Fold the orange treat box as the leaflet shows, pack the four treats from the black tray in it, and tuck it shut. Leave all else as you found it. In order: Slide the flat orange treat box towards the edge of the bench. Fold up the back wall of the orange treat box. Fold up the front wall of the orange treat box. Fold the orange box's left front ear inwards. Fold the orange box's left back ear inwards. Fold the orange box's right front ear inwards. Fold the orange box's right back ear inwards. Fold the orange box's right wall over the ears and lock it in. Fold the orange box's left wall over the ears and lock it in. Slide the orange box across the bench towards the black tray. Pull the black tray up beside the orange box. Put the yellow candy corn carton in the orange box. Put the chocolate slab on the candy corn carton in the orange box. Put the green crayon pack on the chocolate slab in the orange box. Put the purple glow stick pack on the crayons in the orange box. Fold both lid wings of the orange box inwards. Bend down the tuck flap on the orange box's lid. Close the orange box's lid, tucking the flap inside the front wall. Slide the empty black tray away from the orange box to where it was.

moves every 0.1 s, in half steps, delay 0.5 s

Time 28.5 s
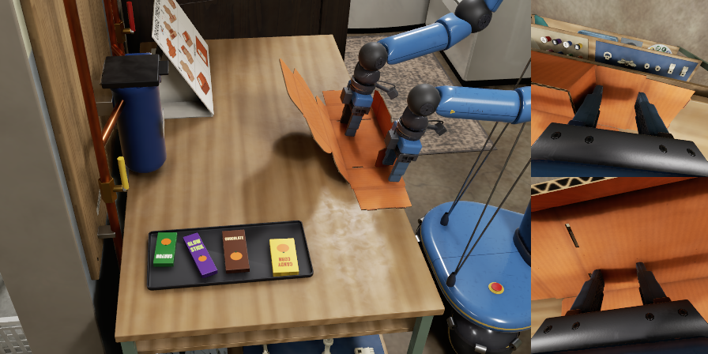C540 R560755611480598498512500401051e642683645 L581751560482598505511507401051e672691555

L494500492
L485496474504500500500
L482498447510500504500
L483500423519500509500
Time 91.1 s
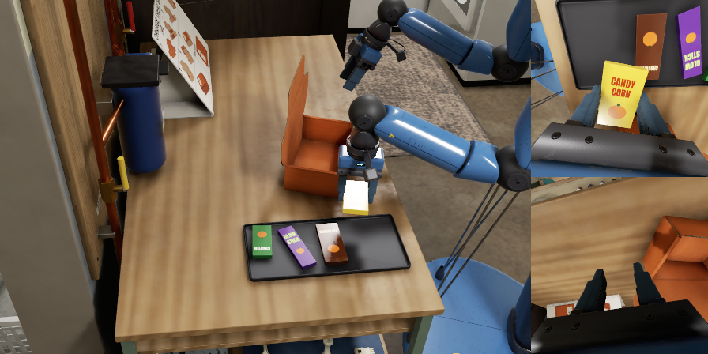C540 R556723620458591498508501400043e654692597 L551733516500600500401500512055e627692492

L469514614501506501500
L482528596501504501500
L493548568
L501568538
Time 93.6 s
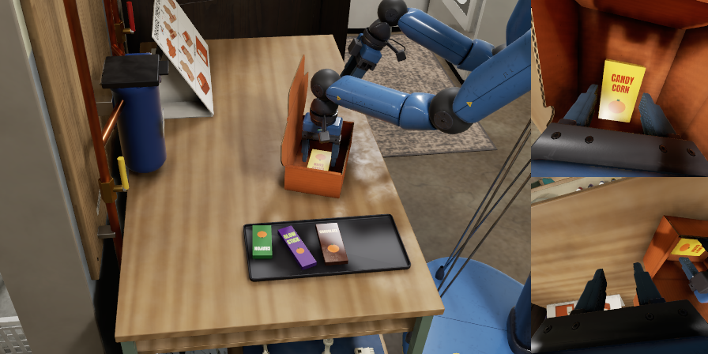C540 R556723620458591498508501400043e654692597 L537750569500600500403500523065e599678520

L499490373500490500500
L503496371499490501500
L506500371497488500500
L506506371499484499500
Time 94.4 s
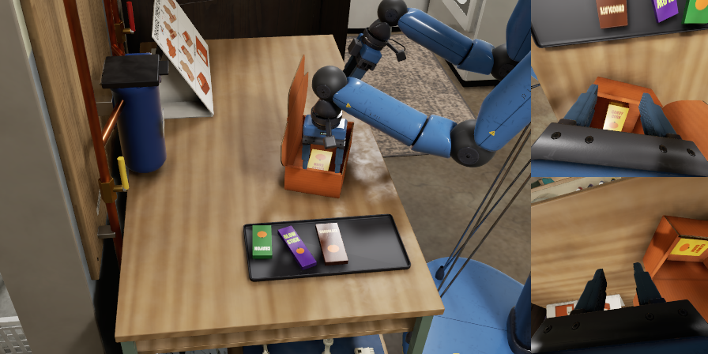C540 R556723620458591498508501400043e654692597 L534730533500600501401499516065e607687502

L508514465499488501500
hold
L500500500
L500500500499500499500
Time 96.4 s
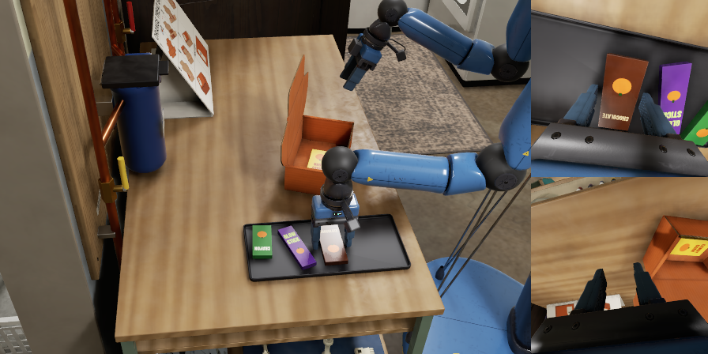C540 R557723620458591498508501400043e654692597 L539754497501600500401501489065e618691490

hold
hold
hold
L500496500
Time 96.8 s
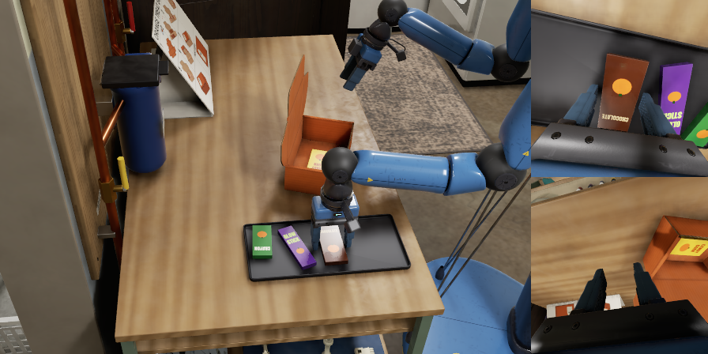C540 R557723620458591498508501400043e654692597 L539755497501600500401501488065e618691490

L500482500
L500464503500502500500
L498446516500506500500
L494432534500512500500
L489426564500522500500
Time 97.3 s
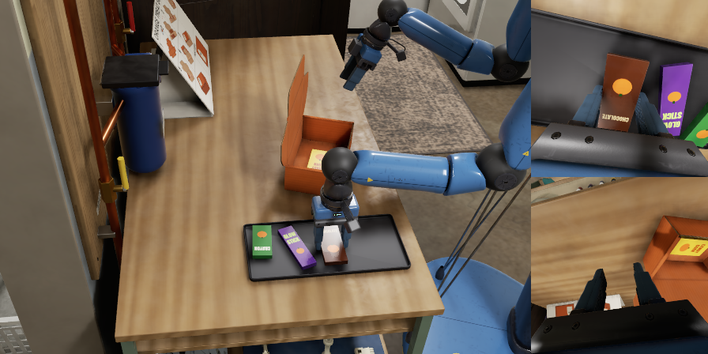C540 R557723620458591498508501400043e654692597 L539755497501600500401501488051e618691490

L486432589500530500500
L487452607500528500500
L491472617501520499500
L496486622501514499500
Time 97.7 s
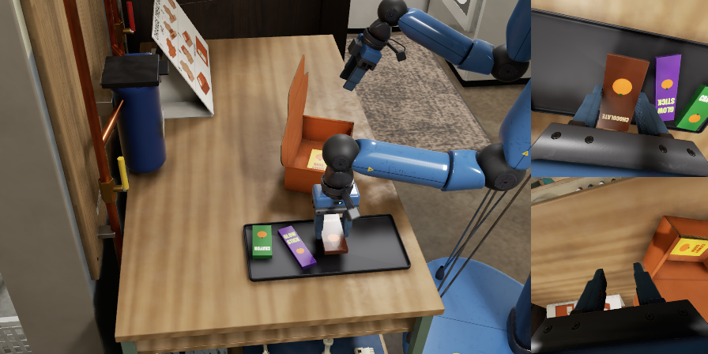C540 R557723620458591498508501400043e654692597 L538746499500600500400500491051e618691491

L500496626500512500500
L501502627501510501500
L500504626503508500500
L503512617501506499500
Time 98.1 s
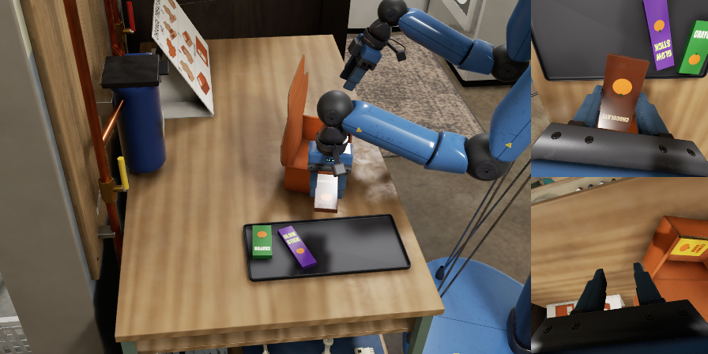C540 R557723620458591498508501400043e654692597 L536733520500600500401500511051e612689496

L504524602501506501500
L505544574501504501500
L507562544
L504566518
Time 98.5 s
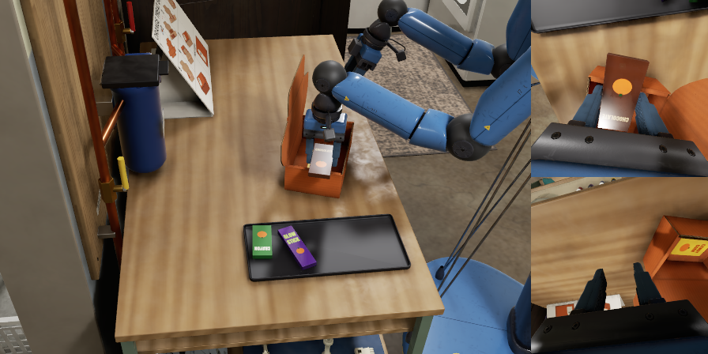C540 R557723620458591498508501400043e654692597 L535732548500600499402500520051e605685507

L500558503
L500540497
L500522497
hold
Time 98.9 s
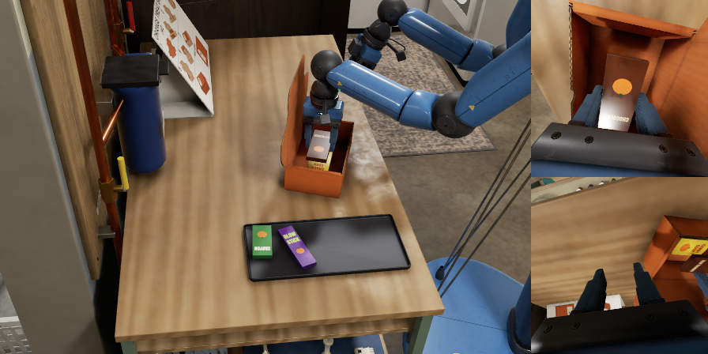C540 R557723620458591498508501400043e654692597 L536740568501600499403501523051e599679518

L500502500
L500500500
hold
L500500500500500500510
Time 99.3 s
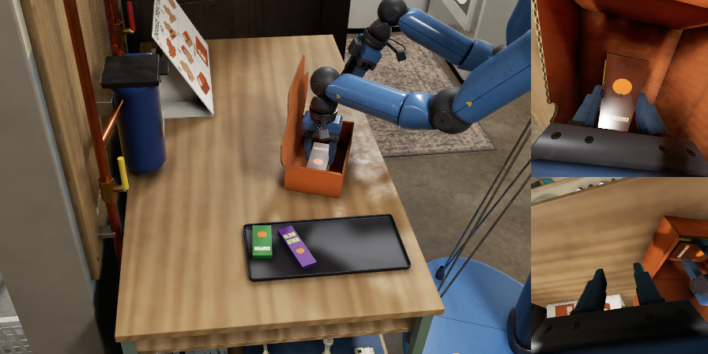C540 R556723620458591498508501400043e654692597 L537751569500600500403500523051e598678520

L500500500500500500508
hold
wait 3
L501496499
L501480499
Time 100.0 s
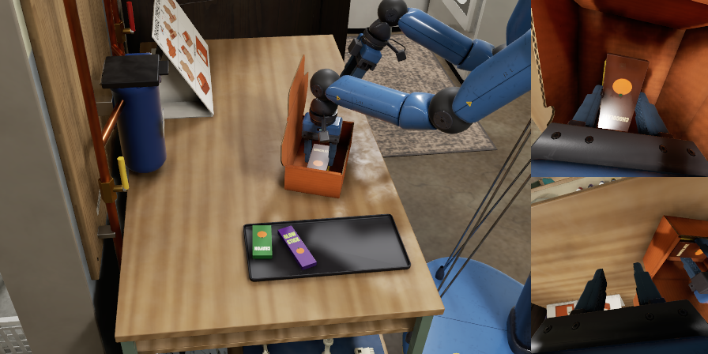C540 R557723620458591498508501400043e654692597 L537752569500600500403500523051e598677520

L499460499
L497440491
L496430479
L489434449
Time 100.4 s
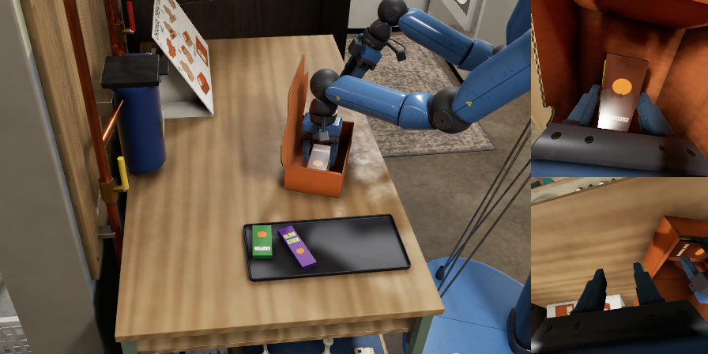C540 R557723620458591498508501400043e654692597 L537752569500600500403500523059e598677521

L480448419
L474468399500496500500
L470484389500494500500
L469494385499494499500
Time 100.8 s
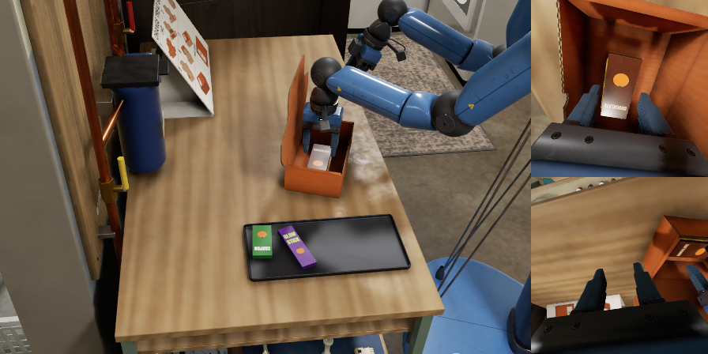C540 R557723620458591498508501400043e654692597 L536741568500600500403500523059e599679519

L469496385499494499500
L466498388500492500500
L459502392499490501500
L442508403497488500500
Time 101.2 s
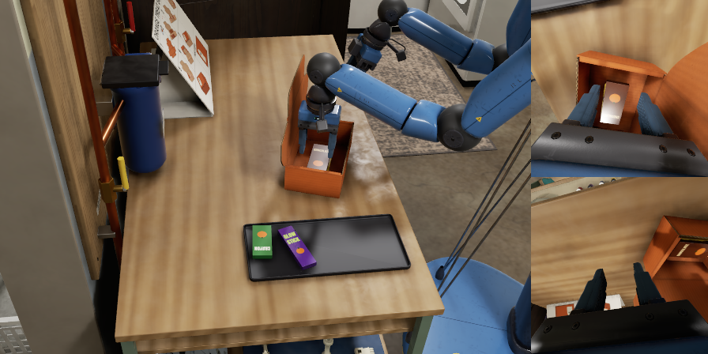C540 R557723620457590498508501400043e654692597 L532731549500600501402499521059e601682511

L426512413499486499500
L415516421500484500500
L413518428499484501500
L430514443499486501500
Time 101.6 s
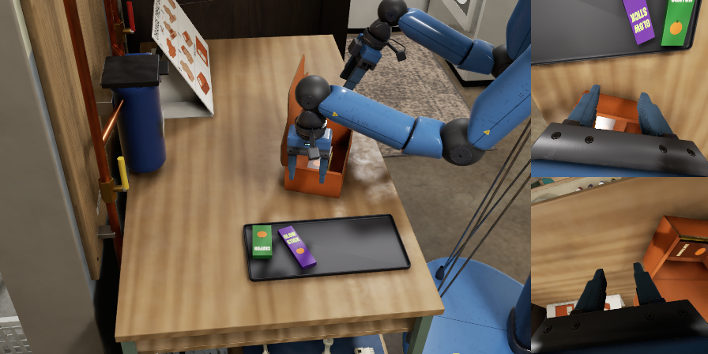C540 R557723620457590498508501400043e654692597 L524731524500600501401500516059e600684502

L451508458499490501500
L475502480499494501500
L492500494
hold
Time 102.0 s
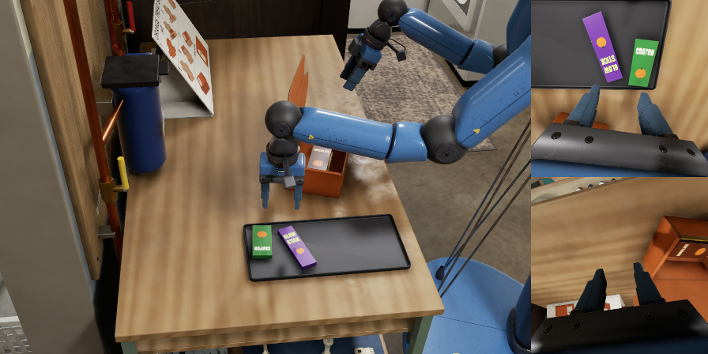C540 R557723620457590498508501400043e654692597 L507734505501600501400501505059e588678496

hold
hold
hold
L501514501500500500496
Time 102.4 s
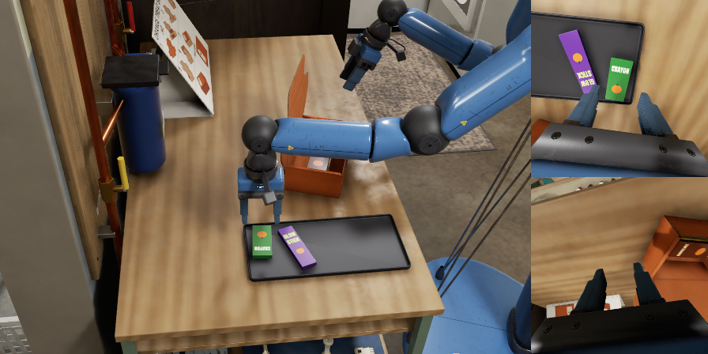C540 R556723620458591498508501400043e654692597 L498736497501600500400501498059e578670493

L503532503
L504548504
L503558506
L503554503
L501540501
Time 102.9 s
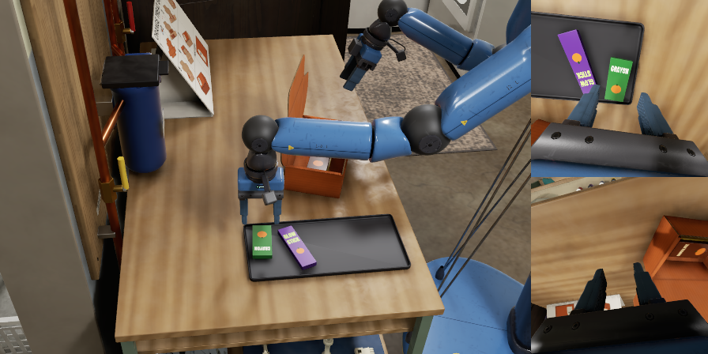C540 R556723620458591498508501400043e654692597 L498736497501600500400501498059e578670493

L500526500
L500516500
hold
hold
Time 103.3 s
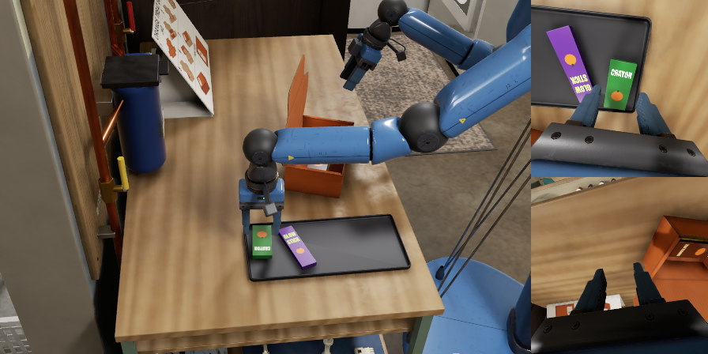C540 R557723620457590498508501400043e654692597 L499746498501600500400501498055e576669493

hold
hold
L500500500500502500482
hold
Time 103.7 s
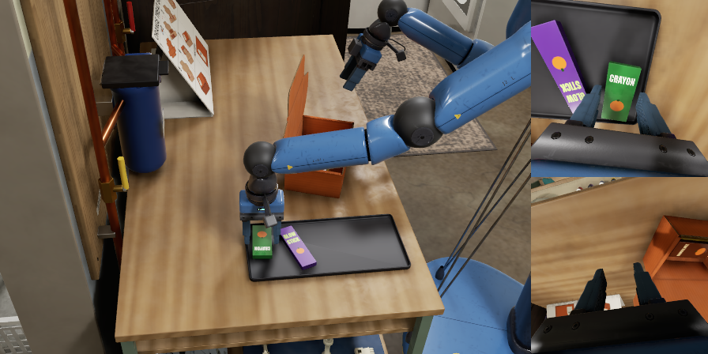C540 R556723620458591498508501400043e654692597 L499753498501600500400501498055e573666493

hold
hold
hold
hold
L500490500
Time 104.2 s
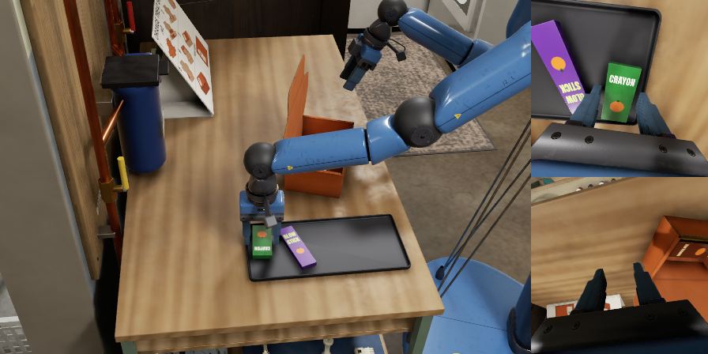C540 R557723620458591498508501400043e654692597 L499753498501600500400501499055e573666493

L500474500
L510456507
L525440520500504500500
L548438537500508500500
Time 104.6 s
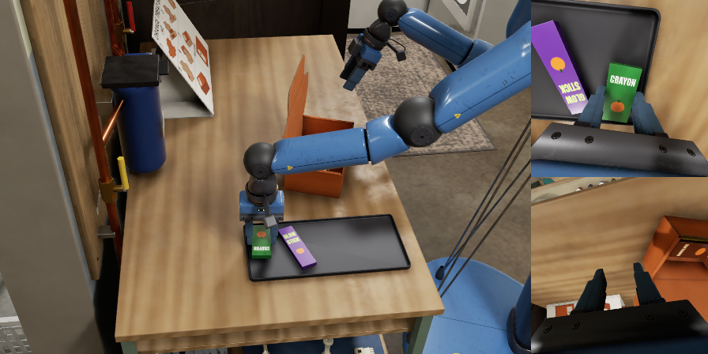C540 R557723620458591498508501400043e654692597 L499753498501600500400501499043e573666493

L571444559500514500500
L585452573501516499500
L587456583500516497500
L577466593500516497500
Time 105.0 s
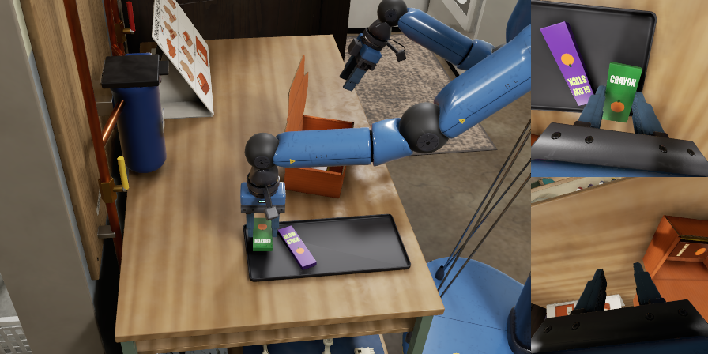C540 R556723620458591498508501400043e654692597 L500746500500600500400500499043e577669493

L559484610501512499500
L545496621501508499500
L538500628500508500500
L534502629500508500500
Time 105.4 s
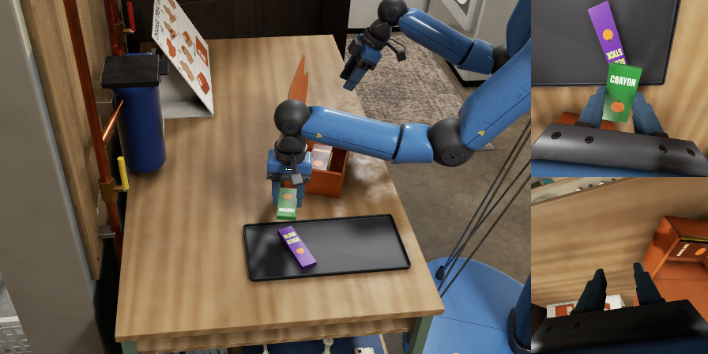C540 R557723620458591498508501400043e654692597 L516734513499600500400499510043e593681497

L532506625501506499500
L530518611501506499500
L524538588
L516554560
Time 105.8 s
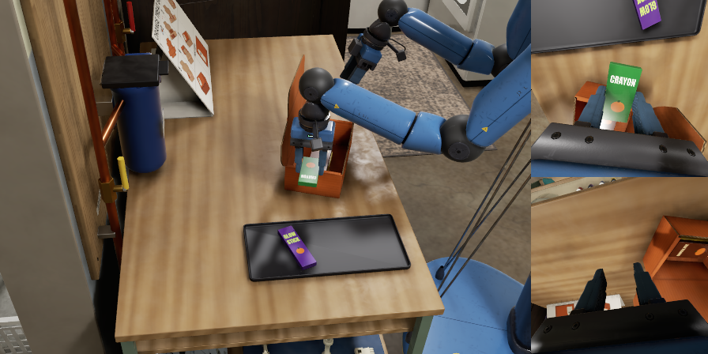C540 R557723620458591498508501400043e654692597 L528730538500600500402500518043e600684504

L507560530
L501550510
L500534500
L500518500
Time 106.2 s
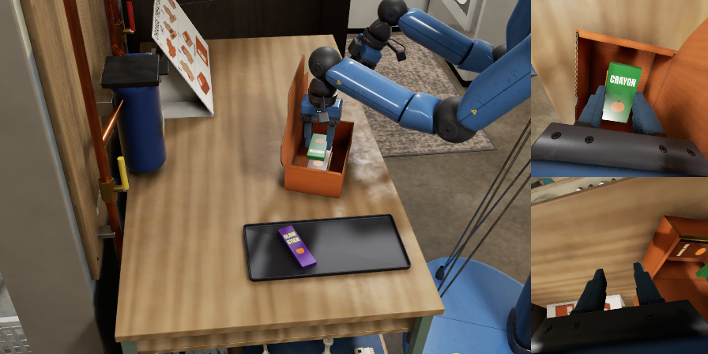C540 R557723620458591498508501400043e654692597 L535734563501600499403501523043e599680516

hold
hold
hold
L499500499500500500510
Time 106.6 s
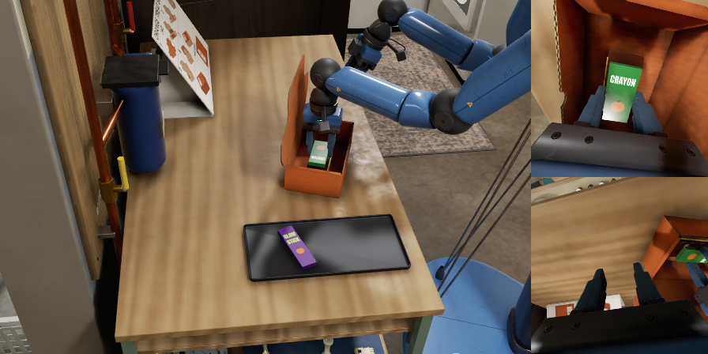C540 R556723620458591498508501400043e654692597 L537745569501600500403501523043e599678520

L499500499500500500508
hold
hold
L501496499
L501482499
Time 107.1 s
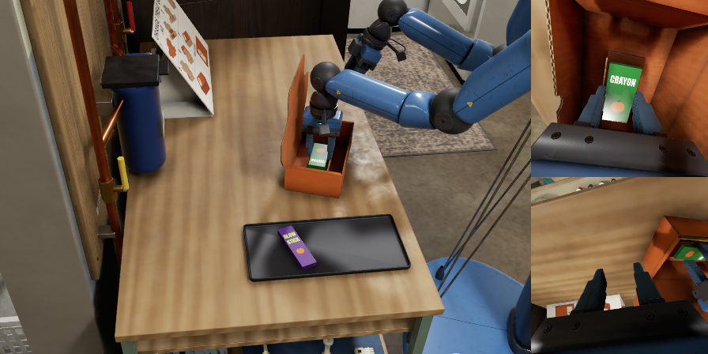C540 R557723620458591498508501400043e654692597 L537747570500600500403500523043e598678520

L500464497
L496446479
L489438452
L483448422500498500500
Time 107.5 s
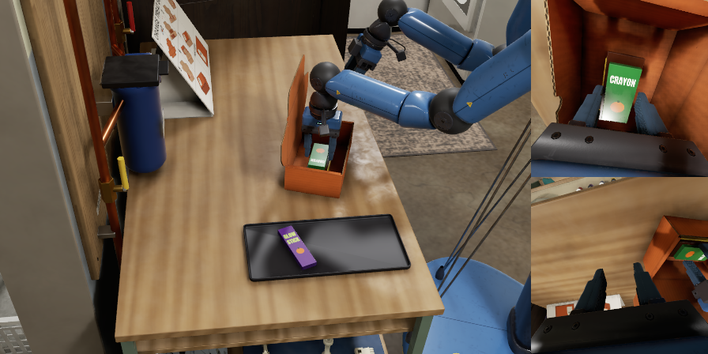C540 R557723620458591498508501400043e654692597 L536747569500600500403500523051e598678520

L476464398500492500500
L472480385500486500500
L470492381499482499500
L470498381499482499500
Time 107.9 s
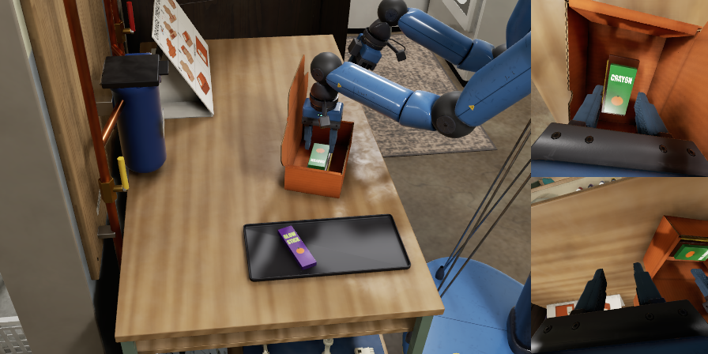C540 R557723620458590498508501400043e654692597 L536738566500600500403500523051e599679519

L469500382500480500500
L472504385499472501500
L473512387497464500500
L473520389499456499500
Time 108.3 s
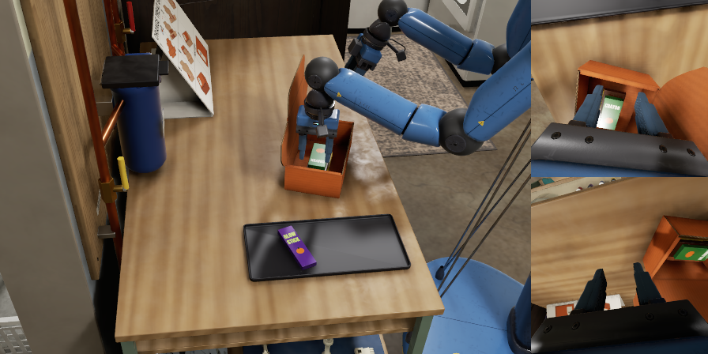C540 R557723620457590498508501400043e654692597 L530731543500600501401500515051e601683509

L475526394500450500500
L479524412499456501500
L484516438497466500500
L493508467497482500500
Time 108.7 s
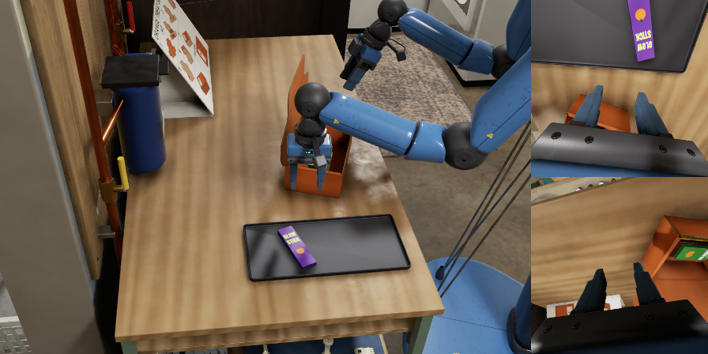C540 R557723620457590498508501400043e654692597 L524731517500600501400500496051e601684499

L499502490499494501500
hold
hold
L501516501500500500497
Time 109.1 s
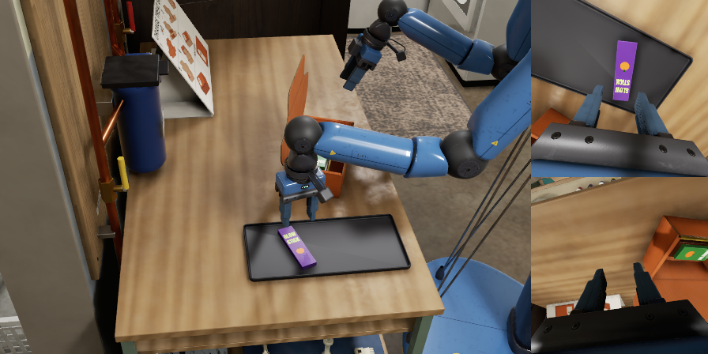C540 R556723620458591498508501400043e654692597 L519736496500600501407501463051e598684492

L503534503500500500497
L504550504
L506558503
L504552501
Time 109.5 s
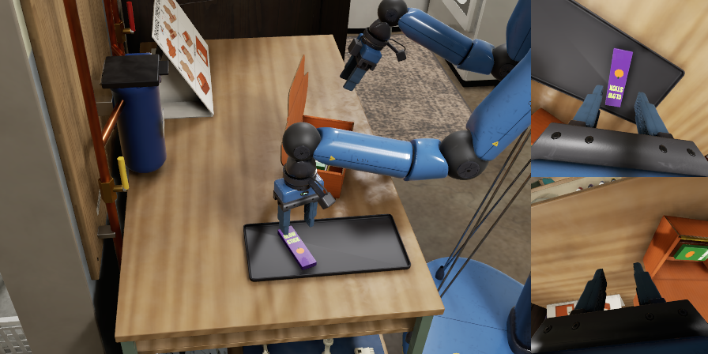C540 R557723620458590498508501400043e654692597 L518737493500600500409500458051e598684490

L501540501
L500528500
L500518500
hold
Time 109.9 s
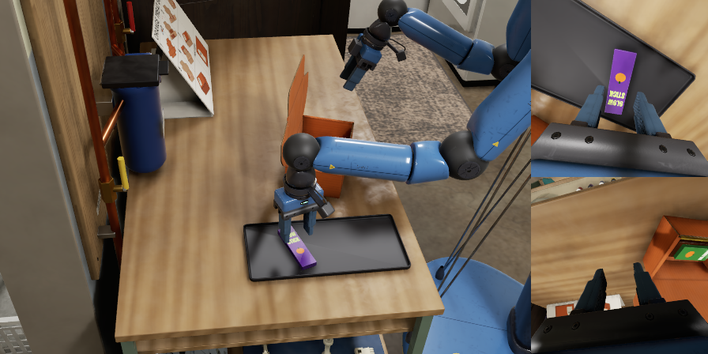C540 R557723620458591498508501400043e654692597 L519746494500600500409500458048e598684491

hold
hold
hold
L501500499500500500481
